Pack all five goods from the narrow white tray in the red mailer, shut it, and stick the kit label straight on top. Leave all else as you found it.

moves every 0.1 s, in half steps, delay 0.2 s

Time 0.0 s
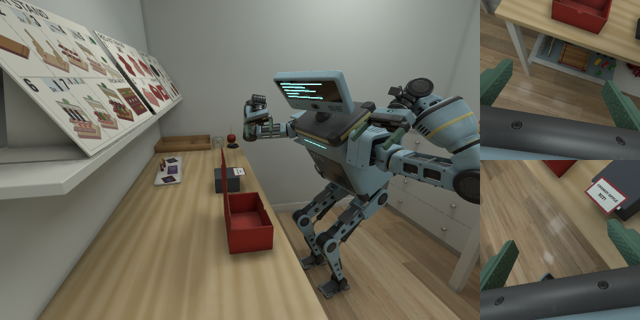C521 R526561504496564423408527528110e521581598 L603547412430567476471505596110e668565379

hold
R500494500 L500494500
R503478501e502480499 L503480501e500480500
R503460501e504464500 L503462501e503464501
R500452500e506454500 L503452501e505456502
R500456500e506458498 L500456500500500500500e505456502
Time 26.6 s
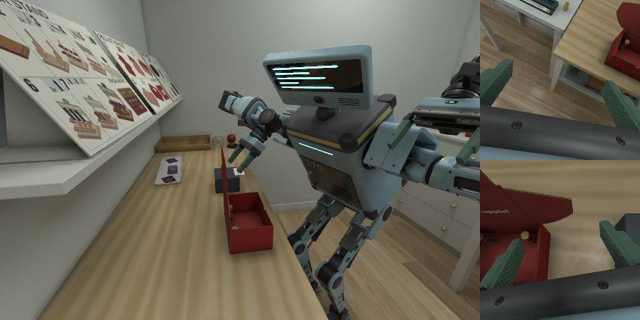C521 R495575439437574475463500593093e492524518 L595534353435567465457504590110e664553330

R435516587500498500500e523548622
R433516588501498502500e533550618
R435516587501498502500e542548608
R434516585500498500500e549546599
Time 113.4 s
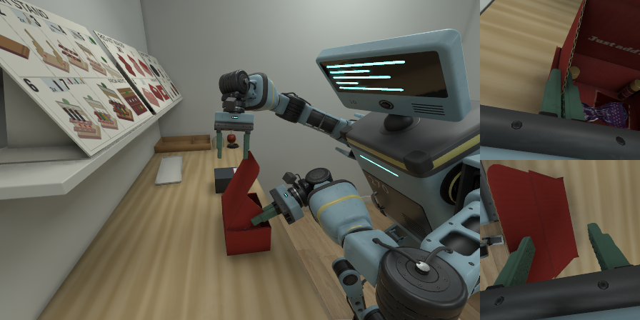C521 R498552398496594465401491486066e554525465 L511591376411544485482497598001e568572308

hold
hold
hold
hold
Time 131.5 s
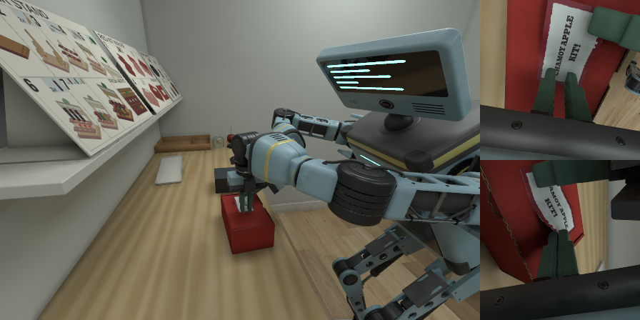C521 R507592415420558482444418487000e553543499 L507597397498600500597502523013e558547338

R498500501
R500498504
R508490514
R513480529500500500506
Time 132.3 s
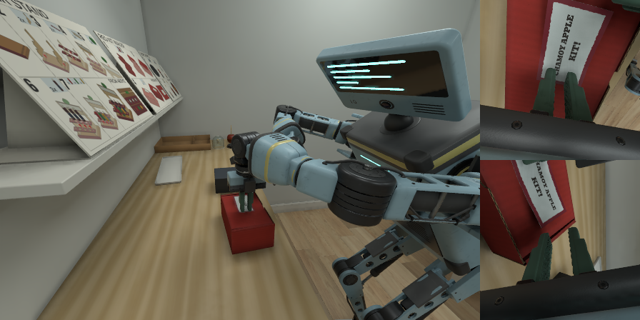C521 R507587423421559480443419486028e557540506 L507597397498600500597502523013e558547338

R458480587503488490500 L496484519
R459478589503490490507e553490559 L493490533
R462480585503490492500 L496504527
R464480578503490492500 L497514510
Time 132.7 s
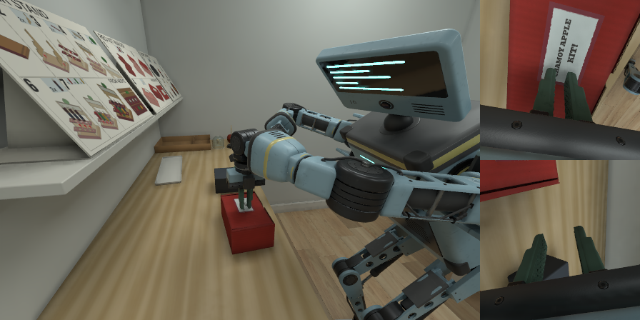C521 R499583441427564475440423479041e568539523 L507595399499600500597501523013e558547340

R473486558503492492500 L497516499
R483490534 L499510498
R493496516500498500500 L500496500
R496500506500498500503 L499488503
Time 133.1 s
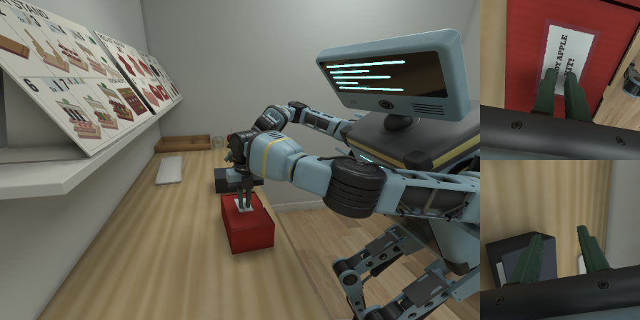C521 R492579456432568472437427474042e576538531 L506597402499600500597501523012e558548344

L496486519
L493492533
L496504527
L497514510
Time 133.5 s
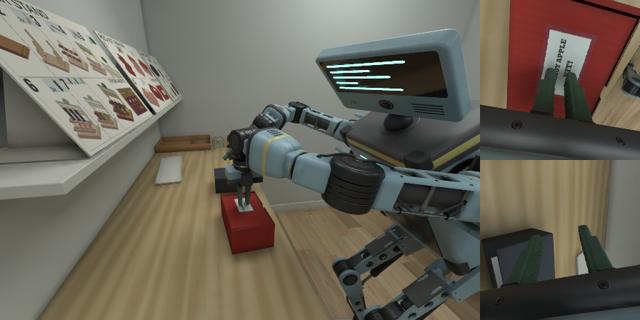C521 R491579457433568471437427473045e577539532 L506595404499600500597501523013e558547346

L497516499
L499510498
L500496500
L499486503
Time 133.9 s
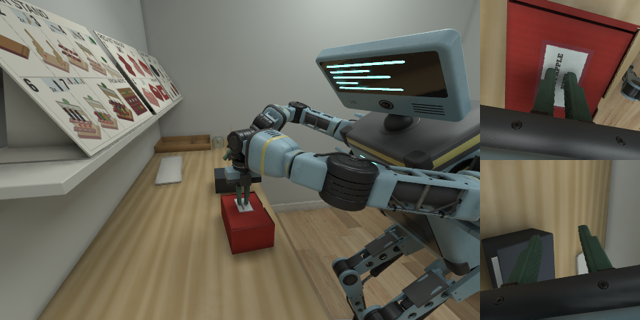C521 R491579457433568471437427473045e577539532 L505597406499600500597501523012e558548350

L496486519
L494494534
L496506527
L497514510
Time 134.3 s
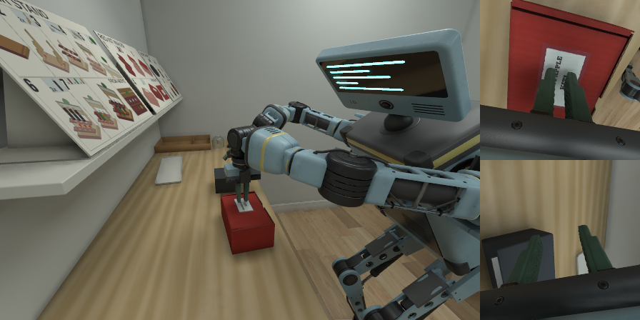C521 R491579457433568471437427473045e577539532 L504595409499600500597501523013e559547352

L499516498
L499510498
L500508500
hold
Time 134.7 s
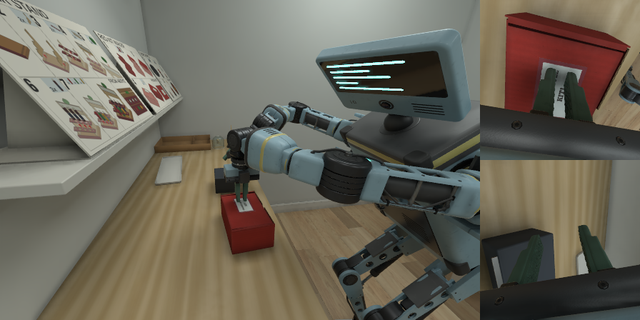C521 R492579457433568471437427473045e577539532 L504597411499600500597501523013e559548357

hold
L501478497500500500500
L503450492503498501507
L510428477508490505500
L518430457516482507515e501460408
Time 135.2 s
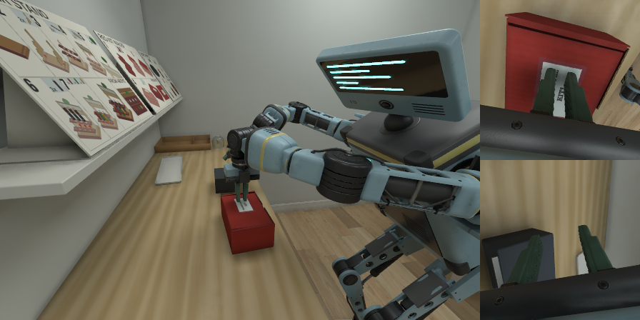C521 R491579457433568471437427473045e577539532 L504596411499600500597501523013e559547357

L521448443521478509500e505472380
L523468438523476510507e509494374
L524478435524476512500
L526482434524474512508
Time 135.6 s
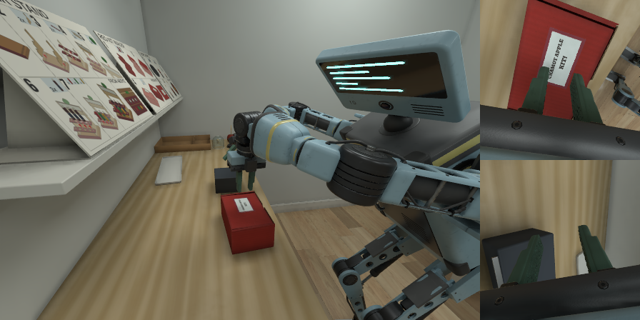C521 R492579457433568471437427473045e577539532 L507582403492599509594504534028e560540339

L524480435524474512500
L524478435524476512508
L524478435523476510500
L524480435523474510507
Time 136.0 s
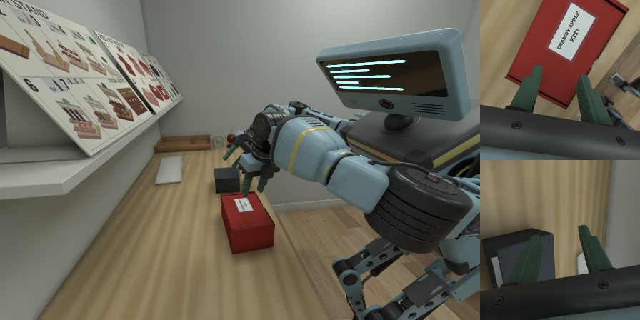C521 R491579457433568471437427473045e577539532 L512577389479595524585506552043e566541313

L523480438521476511500
L519480439521478511500
L514484454516482509500
L510492470510488505500
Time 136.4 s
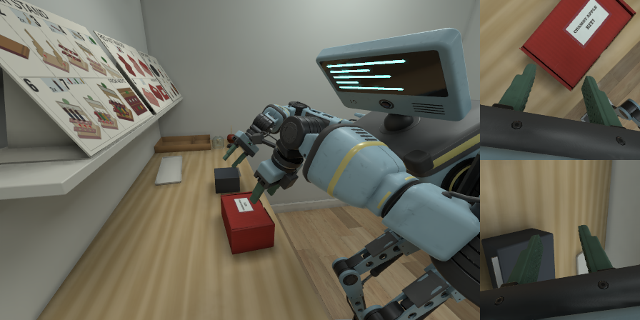C521 R491579457433568471437427473045e577539532 L518573375465587535573503568058e577545293

L506496487
L501500497500500500503
L500500500500500500500
hold
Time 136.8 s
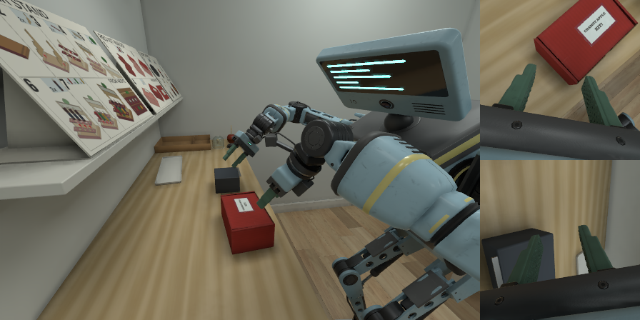C521 R492579457433568471437427473045e577538532 L520570368458582539567499575058e584547285

hold
hold
hold
hold
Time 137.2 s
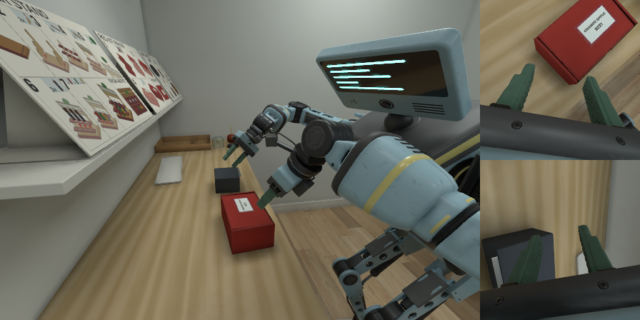C521 R491579457433568471437427473045e577538532 L520570368457582539567499575061e584547285

hold
hold
hold
hold
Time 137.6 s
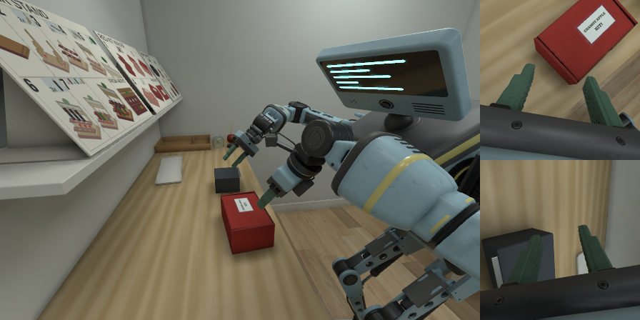C521 R491579457433568471437427473045e577538532 L520570368458582539567499575061e584547285

hold
hold
hold
hold
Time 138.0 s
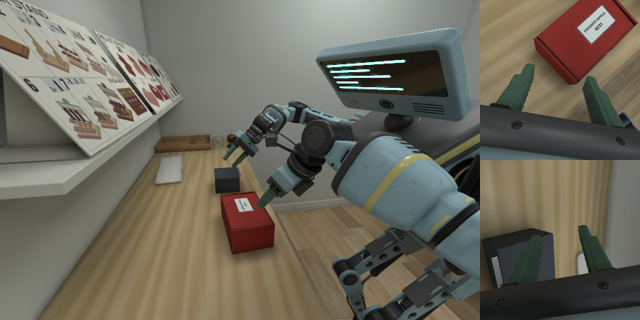C521 R491579457433568471437427473045e577538532 L520570368458582539567499575061e584547285

done
